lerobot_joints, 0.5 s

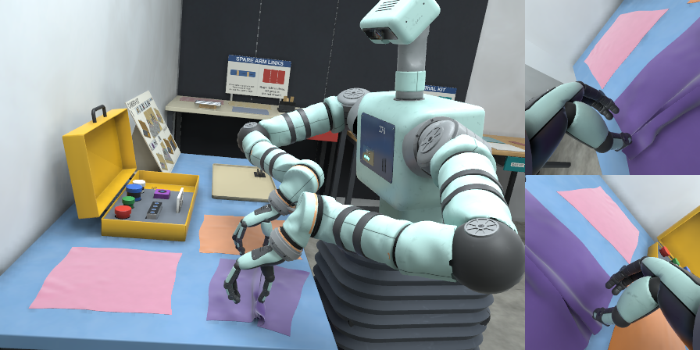R joints 79 17 -83 111 83 -132 164, 386 52 43, 0 1 -100, 99 -16 0, 33, tips 13 17 105, 18 62 106, 3 62 105. L joints 37 76 -50 133 54 -75 87, 420 242 43, 0 0 -100, -99 16 0, 32, tips 13 -17 104, 18 -62 105, 4 -62 105. Torso joints 224. Base. Camera 566 955 488, -19 -94 -28, -98 17 11
{"right_j1.pos": 78.8, "right_j2.pos": 17.1, "right_j3.pos": -83.1, "right_j4.pos": 111.2, "right_j5.pos": 83.4, "right_j6.pos": -131.9, "right_j7.pos": 164.3, "right_grip.pos": 40, "right_thumb_x.pos": 12.7, "right_thumb_y.pos": 16.6, "right_thumb_z.pos": 104.5, "right_index_x.pos": 17.9, "right_index_y.pos": 61.8, "right_index_z.pos": 105.8, "right_middle_x.pos": 3.2, "right_middle_y.pos": 61.5, "right_middle_z.pos": 105.4, "left_j1.pos": 37.5, "left_j2.pos": 75.7, "left_j3.pos": -50.0, "left_j4.pos": 133.5, "left_j5.pos": 53.8, "left_j6.pos": -74.8, "left_j7.pos": 86.9, "left_grip.pos": 40, "left_thumb_x.pos": 12.7, "left_thumb_y.pos": -16.9, "left_thumb_z.pos": 104.3, "left_index_x.pos": 17.6, "left_index_y.pos": -61.9, "left_index_z.pos": 105.2, "left_middle_x.pos": 3.5, "left_middle_y.pos": -61.7, "left_middle_z.pos": 105.0, "t1.pos": 224.3, "forward.pos": 0.0, "left.pos": 0.0, "turn_left.pos": 0.0}

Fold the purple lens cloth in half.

{"right_j1.pos": 77.4, "right_j2.pos": 20.1, "right_j3.pos": -80.2, "right_j4.pos": 109.8, "right_j5.pos": 80.0, "right_j6.pos": -128.5, "right_j7.pos": 156.9, "right_grip.pos": 41, "right_thumb_x.pos": 12.5, "right_thumb_y.pos": 16.1, "right_thumb_z.pos": 104.6, "right_index_x.pos": 17.7, "right_index_y.pos": 62.5, "right_index_z.pos": 105.5, "right_middle_x.pos": 3.3, "right_middle_y.pos": 62.3, "right_middle_z.pos": 105.3, "left_j1.pos": 41.0, "left_j2.pos": 73.2, "left_j3.pos": -50.1, "left_j4.pos": 128.7, "left_j5.pos": 56.9, "left_j6.pos": -74.7, "left_j7.pos": 83.7, "left_grip.pos": 40, "left_thumb_x.pos": 12.6, "left_thumb_y.pos": -17.0, "left_thumb_z.pos": 104.6, "left_index_x.pos": 17.5, "left_index_y.pos": -61.5, "left_index_z.pos": 105.2, "left_middle_x.pos": 3.8, "left_middle_y.pos": -61.7, "left_middle_z.pos": 105.3, "t1.pos": 224.5, "forward.pos": 0.1, "left.pos": 0.1, "turn_left.pos": 0.0}
